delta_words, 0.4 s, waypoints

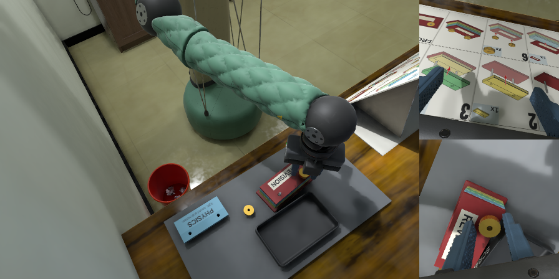R 168 586 267, 1 100 0, 97 0 -26, 35. L 529 409 555, 0 100 0, 86 0 50, 110. Base. Camera 654, -9 84 54, 99 10 0

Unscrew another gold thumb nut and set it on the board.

R up 1 cw 52 L right 0 B500500500
